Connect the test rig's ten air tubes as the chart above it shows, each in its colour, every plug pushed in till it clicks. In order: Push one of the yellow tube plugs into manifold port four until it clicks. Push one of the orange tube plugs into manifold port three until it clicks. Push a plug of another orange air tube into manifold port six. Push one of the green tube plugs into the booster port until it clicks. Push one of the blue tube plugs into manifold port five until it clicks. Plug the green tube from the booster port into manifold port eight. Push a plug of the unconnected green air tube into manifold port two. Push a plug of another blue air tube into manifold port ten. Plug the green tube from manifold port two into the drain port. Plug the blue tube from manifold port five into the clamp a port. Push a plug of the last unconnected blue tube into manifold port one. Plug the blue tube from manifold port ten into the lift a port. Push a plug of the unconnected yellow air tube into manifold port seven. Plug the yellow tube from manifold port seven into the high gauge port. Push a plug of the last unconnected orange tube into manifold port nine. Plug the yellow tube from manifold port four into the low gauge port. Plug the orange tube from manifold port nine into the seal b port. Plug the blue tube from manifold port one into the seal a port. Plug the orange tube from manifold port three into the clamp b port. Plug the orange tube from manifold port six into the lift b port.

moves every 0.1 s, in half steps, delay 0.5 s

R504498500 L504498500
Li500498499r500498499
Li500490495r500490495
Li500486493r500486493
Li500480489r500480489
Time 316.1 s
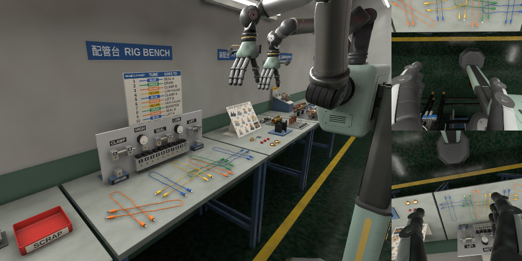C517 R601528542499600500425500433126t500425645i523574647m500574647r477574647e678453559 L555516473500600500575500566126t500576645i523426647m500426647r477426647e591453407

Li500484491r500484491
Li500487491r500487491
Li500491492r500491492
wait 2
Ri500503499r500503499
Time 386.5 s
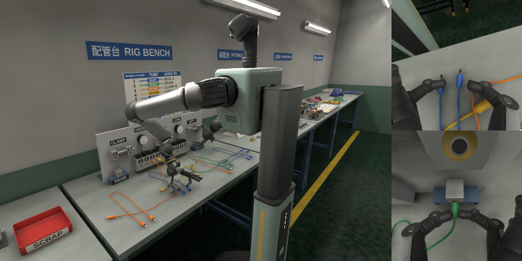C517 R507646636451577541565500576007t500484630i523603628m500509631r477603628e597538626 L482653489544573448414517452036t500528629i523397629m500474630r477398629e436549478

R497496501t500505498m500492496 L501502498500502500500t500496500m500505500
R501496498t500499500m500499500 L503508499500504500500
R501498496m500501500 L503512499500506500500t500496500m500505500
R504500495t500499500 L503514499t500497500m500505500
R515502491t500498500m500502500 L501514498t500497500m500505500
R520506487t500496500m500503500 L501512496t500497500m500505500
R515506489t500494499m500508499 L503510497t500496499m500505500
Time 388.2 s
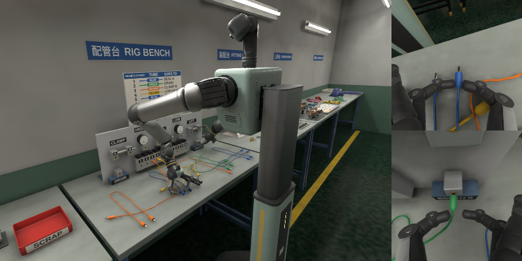C517 R510647634451577541565500576020t500480629i523602629m500517630r477603629e600538626 L482658489542573446413516454010t500518628i523397629m500490631r477398629e437552480

Rt500505500m500495500 Li500506505r500506505
Rm500495500 Li500506505r500506505
Rt500504500m500495500 Li500507505r500507505
Rt500504500m500495500 Lt500483489i500507504m500527479
Rm500495500 Lt500483490i500507504r500505503
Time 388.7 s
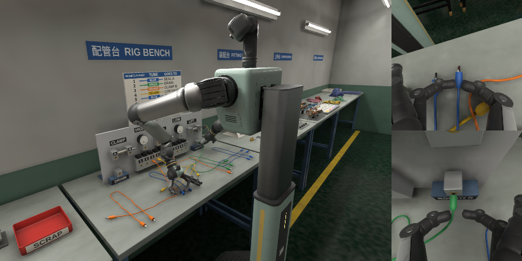C517 R510647634451577541565500576018t500481629i523603629m500517630r477602629e600538626 L482658489542573446413516454008t500517628i523401632m500491631r477401633e437552480

Rt500499499m500495500 Li500507504r500506504
Rt500498499m500495500 Lt500482489i500507504r500507504
Rm500495500 Li500507504r500507504
Rm500498500
R497498501t500506498i500498502m500494496r500498501 Li500505502r500507504
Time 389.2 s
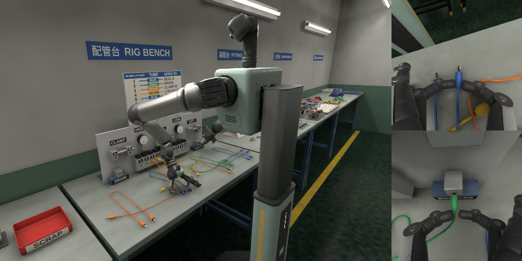C517 R510647634451577541565500576006t500486630i523603629m500510631r477602629e600538626 L482658489542573446413517454007t500516628i523411639m500491631r477407637e437552480

R495500502t500511495i500496504m500488491r500494505 L501504498
R493500506i500494505r500494505
R489498511500502500500t500512494i500494505m500484489r500494505
R485498516t500514492i500494505m500482486r500494505
R482496519t500516491i500494505m500480484r500493505
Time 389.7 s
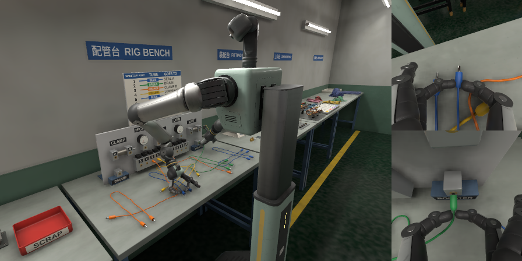C517 R510647634451577541565500576003t500484629i523603629m500505631r477602629e600538626 L482658489542573446413517454007t500516629i523419644m500491631r477409638e437552480

R478494521t500517490i500493505m500477482r500493504
R477494525t500518488i500493505m500475479r500493504
R476494527t500519488i500494504r500493504
Ri500494503r500493504
Ri500496502r500493504 Lm500528478r500507504
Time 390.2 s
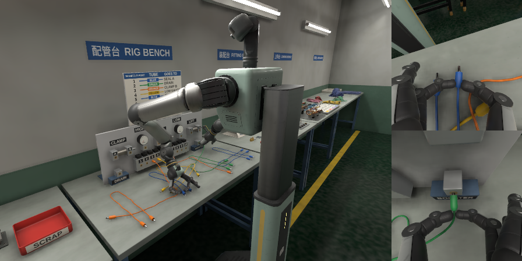C517 R510648634452578541565500576003t500485629i523596635m500505631r477594636e599539626 L482658489543573447413517454007t500516629i523423645m500491632r477410639e437552480

Ri500497502r500493503
Ri500495502
R478492521
R483492515i500498501r500499501
R487492510i500497501
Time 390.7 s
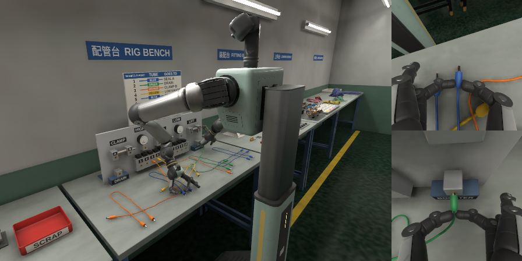C517 R510648634452578540564500577003t500485629i523586642m500506630r477584642e598539626 L482658489543573447413518454007t500516629i523423645m500491632r477410639e437552480

R488492508
R487492512
R481492516
R477492521
R472492527
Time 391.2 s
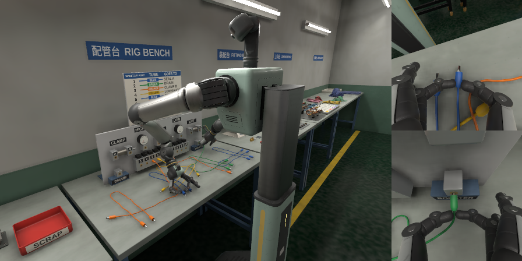C517 R510648634452578541565500576003t500485629i523581644m500505630r477578645e598539626 L482658489543573447413518454007t500516629i523423645m500491632r477411639e437552480

R468490530
hold
R471492529
Rt500516490m500479484
Rt500516491
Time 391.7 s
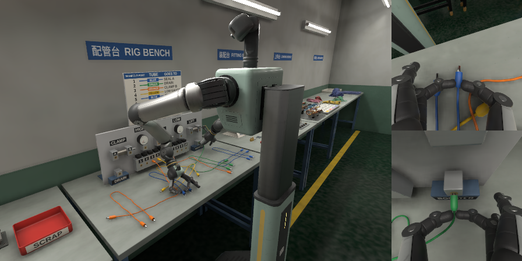C517 R510648634452578540564500577003t500485629i523578645m500506630r477578645e598539626 L482658489543573447413518454007t500516629i523423645m500491632r477411639e437552480

hold
hold
Lt500482488i500492496m500528477r500493495
Li500484491r500485488
Li500484491
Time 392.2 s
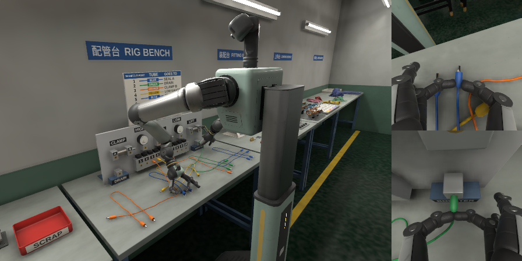C517 R508648636452578540564500577000t500488627i523578645m500502627r477578645e597539626 L482658489543573447413518454007t500516629i523423645m500491632r477411639e437552480

Li500484490r500487489
Li500487490r500494495
Li500490492r500499499
Lr500502502
Li500495495
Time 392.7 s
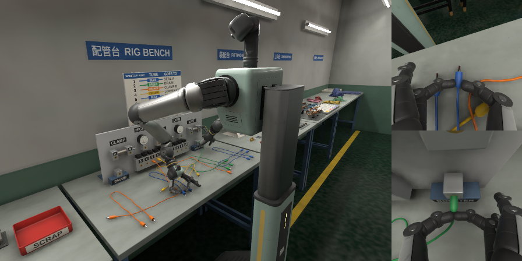C517 R508648636452578540564500577000t500488627i523578645m500502627r477578645e597539626 L482658489543573447413517454007t500516629i523413640m500491632r477403633e437552480

hold
hold
R487490512t500514492i500502499m500482487r500502499 L497480501505504498500
R496492505t500503497i500511494m500498496r500512494 L495456507512512496500
R500494500t500490501i500518489m500517502r500518489 L492434520524526494500e481440484
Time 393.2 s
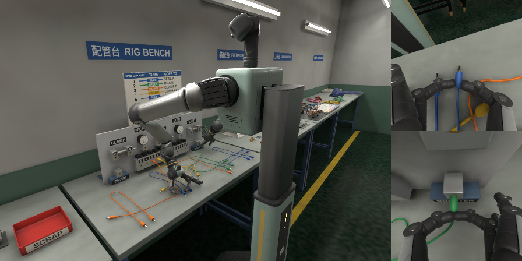C517 R508648636452578540564500577000t500488627i523578645m500502627r477578645e597539626 L482658489542573446413517454007t500516629i523398629m500491632r477396627e438552481

R504492495t500484503i500518489m500524503r500517490 L492424531537540493500e480426481
R516476483498504499500t500481504i500514491m500527504r500512491 L490428541542548493500
R532464468495510496500i500508494m500516502r500510492 L490438546543552496500
R539456457490526494500t500494501i500506495m500506500 L489450548539554499500
R539460451485542490500t500499500 L488462547534552501500
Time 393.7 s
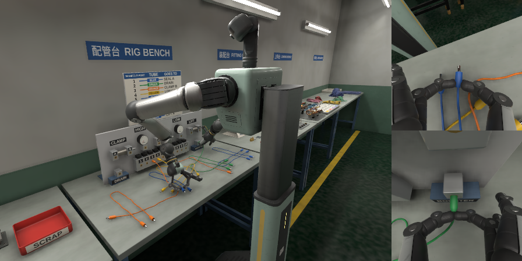C517 R508648635452577541565500576000t500488627i523583642m500502627r477584643e598539626 L481652491540576448410521461007t500516629i523398630m500491632r477396628e436549478

R537466452486550488500t500501500i500503497m500498500 L487470549530550501500
R534474453490552487500t500502499i500504497 L485476548527550502500
R535480451490554487500m500499500 L487480549526550504500
R536484448493556486500 L489484549527552509500e508468523
R538488442495558485500i500501499e368476475 L489488549526554510500
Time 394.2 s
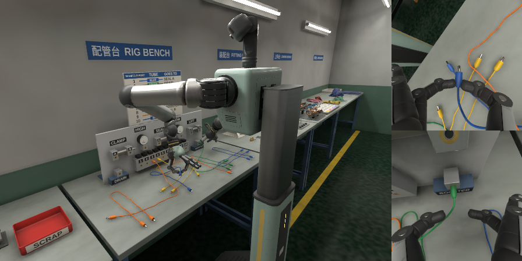C517 R515641629460581543575502566040t500470630i523599632m500527631r477601630e602536626 L478636503522591466406529516007t500516629i523398630m500491632r477396628e432531475

R541492437500562485500e342440458 L487490553523558513500
R544496434504564484500e341434440 L486496557522562515500
R548504429509568484500e356460425 L483502558520564519500
R549510427511568483500e377484420 L482504560519564523500
R548522424515566484500 L484510560516564526500
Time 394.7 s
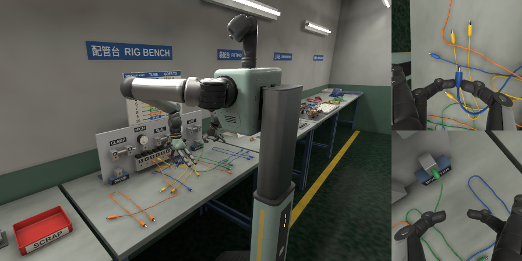C517 R525636615490588546597499523036t500472629i523603629m500526631r477602629e583538625 L474631517505598483425515565007t500516629i523398630m500491632r477396628e433523479

R548532422517564485500e407530420 L482514560515564528500
R546548428519558484500e414532409 L481518559511562530500
R536558437519550486500e426540410 L477524558508560533500
R524558456513532490500e456548437 L474530559507560537500e511544526
R513550477e483544467 L472534558504560538500e503564510
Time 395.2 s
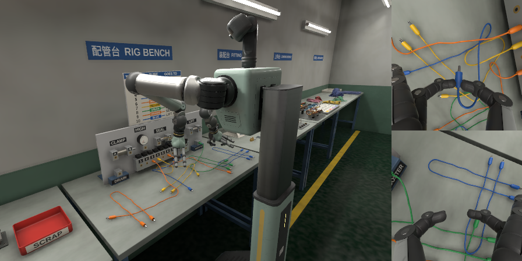C517 R537637597528585545593488464036t500473629i523603629m500526631r477602629e546526610 L469631534485599505474491596007t500516629i523398630m500491632r477396628e437519488

R506528491500502500500 L471534555501554539500e500570500
L469534550501548539500e501562496
L467532545500538532500e498554488
L465526540499526523500e496544483
L468518532501514513500e495534481
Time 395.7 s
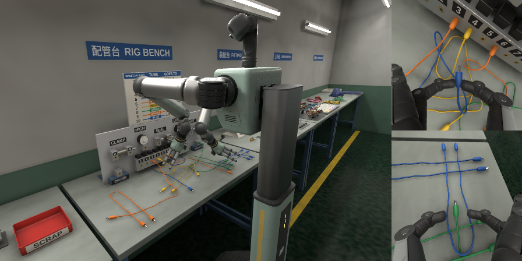C517 R547650581555574539568488428036t500473629i523603629m500526631r477602629e527537589 L462638551465590527535486592007t500516629i523398630m500491632r477396628e441524498

L473508524502504505500e498518488
L486502514e500508496
hold
L503498499
hold
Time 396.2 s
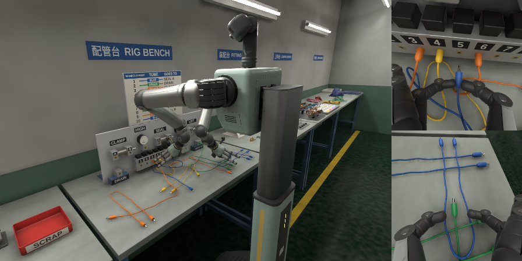C517 R547653581555574539568488428036t500473629i523603629m500526631r477602629e526540588 L452646564453578541568502574007t500516629i523398630m500491632r477396628e442539497

hold
hold
hold
hold
hold
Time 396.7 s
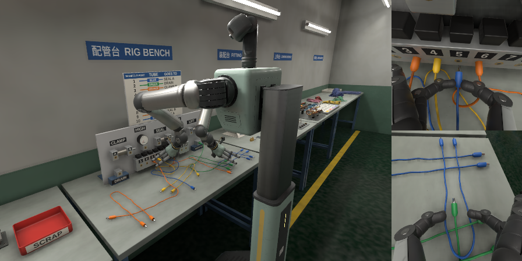C517 R547653581555574539568488428036t500473629i523603629m500526631r477602629e526540588 L449647567453577542568502573007t500516629i523398630m500491632r477396628e441541495

L504498500
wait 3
R506504502t500503500m500497500 L498494499501500503500
R509510504500498500500t500505500m500495500 L494494500504500506500
R509514504 L495496502
R507518503m500495500 L496498505
R504518500t500503500m500495500 L493496506
R503518499m500495500 L493498508
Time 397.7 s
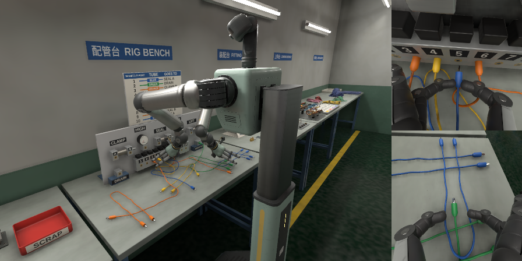C517 R547653581555574539568488428036t500473629i523603629m500526631r477602629e526540588 L449647567453577542568502573007t500516629i523398630m500491632r477396628e441541495

R503514499t500503500m500495500 L493498508
R503510499t500503500m500495500 L493496508
R503508497t500503500m500495500 L492496510
Rt500503500m500495500 L491496511
Rt500504501m500495500
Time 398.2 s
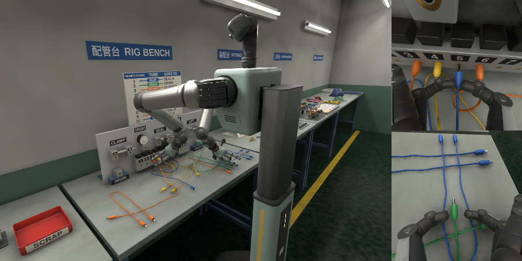C517 R549657582555574539568488428025t500477629i523603629m500520630r477602629e526543588 L447646568451575544568502573007t500516629i523398630m500491632r477396628e441541495

Rm500495500
Rt500504501m500495500
Rt500499501m500499500
Rt500506497i500497503m500489493r500497502 Lt500486491i500497498m500523484
Rt500513493i500494505m500480486r500494505 L499496502t500495497i500499499m500509495
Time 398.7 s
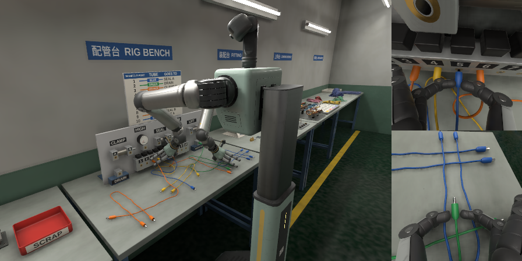C517 R548659582554574540569489428015t500480628i523603629m500513631r477602629e526544587 L445646570451576544568502573007t500516629i523398630m500491632r477396628e441540496

R503506497t500517490i500494505m500475480r500494505 L502496501t500501500i500501500m500501500
Rt500517490i500494505r500494505 L504498500i500501501m500499500
Rt500517490i500494505m500474480r500494505 L506498496t500501500i500502502
Ri500494505r500494505 L511502489t500501500i500502502m500499500
Rt500517490i500493505r500494505 L513506484t500504500i500501501m500497500
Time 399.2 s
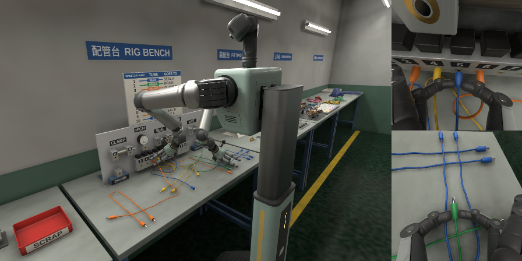C517 R548659582554574540569489428009t500483628i523603629m500509631r477602630e526544587 L445646570451576544568502573007t500516629i523397629m500491632r477396628e441540496

L511506489t500506500i500499499m500492499
Rt500518489r500493505 L506504496t500504500m500492499r500501501
Ri500498501m500473479r500492506 Lt500501500m500492498
Ri500497501 Lt500499500
Lt500498500
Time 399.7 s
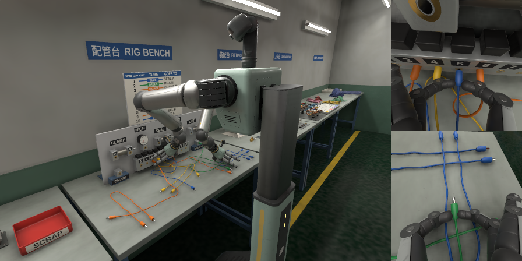C517 R548659582555574540568488428008t500483628i523594637m500509631r477597634e526544587 L446646569451575544568502573009t500517629i523398630m500490632r477396628e441540495

Ri500496502 Lt500498500m500496500
Ri500494503 Lm500497501
Lt500498501m500498501
Lt500497500m500501501
Rt500519489i500496502 Lt500496500m500504501
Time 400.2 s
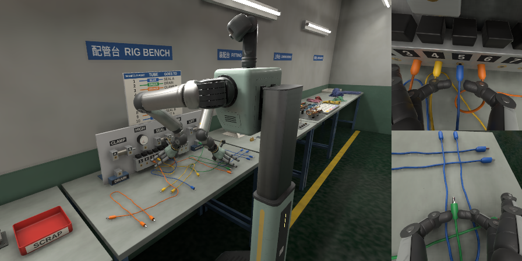C517 R548659582555574539568488428008t500483628i523587641m500509631r477596635e527544587 L447647568451575544568502573019t500520629i523398629m500483630r477397629e441541495

Lt500496500
Lm500504500
Lt500497500m500505500
Lt500502500m500505500
Lm500505500
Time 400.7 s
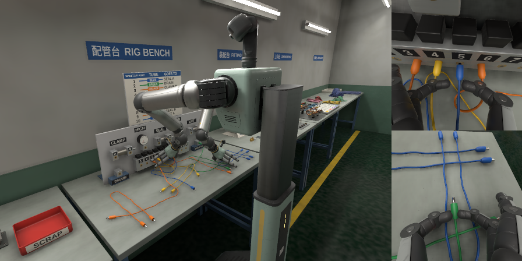C517 R548659582555574539568487428008t500483629i523581644m500508631r477595636e527544587 L447647568451575544568502573018t500517629i523397629m500482630r477397629e441541495

Lm500505500
Lm500505500
L502498501m500505500
Lm500505500
Lm500505500
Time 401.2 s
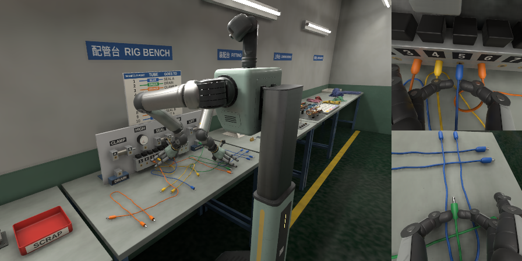C517 R548658582555574539568487428007t500484629i523578645m500509632r477595636e527544587 L447647567451575544568502573009t500515629i523397629m500488631r477397629e441541495

Lm500505500
Lm500505500
L502500501t500494498i500502501m500506496r500502502
L499502504t500489495i500506505m500513491r500506505
L495502507i500506505
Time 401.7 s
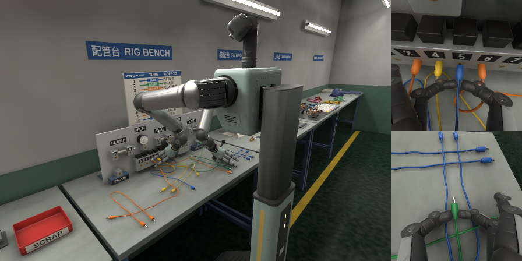C517 R548658582555574539568487428007t500484629i523578645m500509632r477595636e527544587 L447647567451575544568502573005t500517629i523397629m500494631r477397629e441541495

L492498510t500488494i500506505m500515489r500506505
L487496512t500487493i500506505m500517487r500506505
L483496515t500486492i500507505m500519485r500506505
L483494517t500485491i500507504m500521484r500507505
L480492518t500484491i500507504m500522483r500507505e497500497
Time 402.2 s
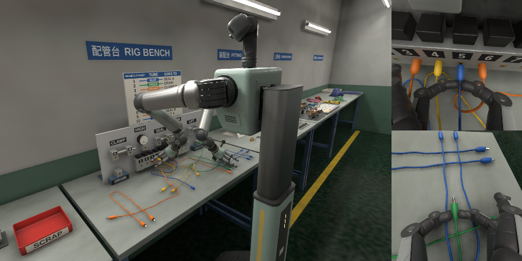C517 R548658582555574539568487428007t500484629i523578645m500509632r477594636e527544587 L447648568451576544568502573000t500515629i523401632m500498630r477400631e441541495

L482494519t500487493i500507504m500518487r500504503e497508492
Lt500490495i500507504m500515490r500503502e497502497
L483492515t500492496i500506504m500512493r500500499
Lt500494498i500504503m500509496r500497498
Lt500497499i500501501m500505498r500497498
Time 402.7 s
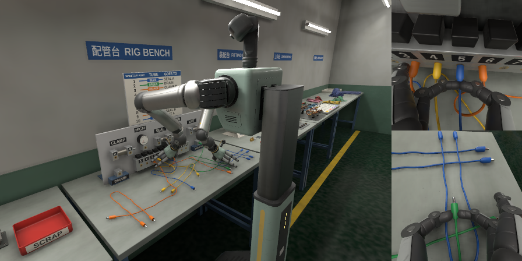C517 R548658582555574539568487428007t500484629i523578645m500509632r477594637e527544587 L446648569452576544569502573000t500513627i523409638m500499629r477408638e441541496

Lt500497500i500499499m500504499
Li500497498r500497497
Li500497498r500496497
Ri500505497m500472477r500505496 Li500497498r500497497
Ri500516491r500510491 Li500498498r500499499
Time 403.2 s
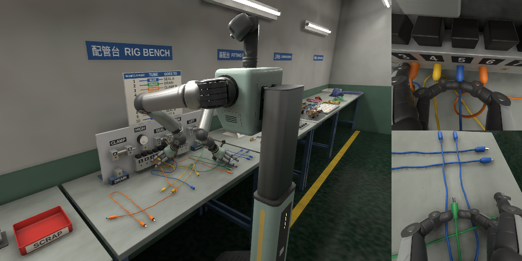C517 R548658582555574539568487428007t500484629i523578645m500509632r477594637e527544587 L446649569451576543569502573000t500513628i523410638m500498629r477408638e441543495

Ri500516490r500512489 Lr500500499
Ri500516490r500511489 Li500498499r500501500
Ri500513489r500506495
Ri500510492r500502499 Lr500500501
Rr500499501
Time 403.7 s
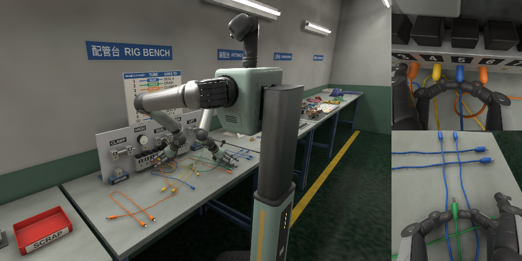C517 R548658582555574539568487428007t500484629i523580644m500509632r477595636e527544587 L446649569452576544569502572000t500513628i523406636m500498629r477404634e441542495

Ri500505495 Li500499499
Li500498498r500500499
Lr500498498
Li500501500r500498498
hold
